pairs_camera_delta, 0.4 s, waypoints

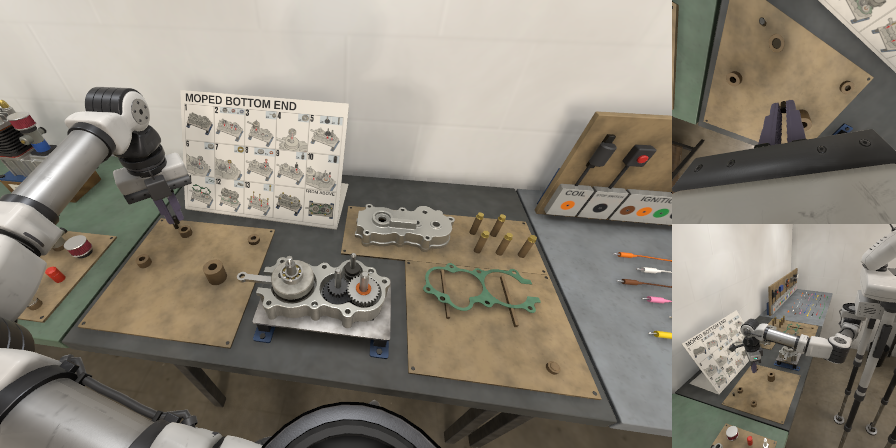R -334 -18 630, 0 70 71, 83 -40 40, 9. Base. Camera 1388, 0 -70 -71

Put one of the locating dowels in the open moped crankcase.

position x=+122 y=+15 z=-89 rotation rx=-0.6 ry=-2.1 rz=-2.6 grip=-8
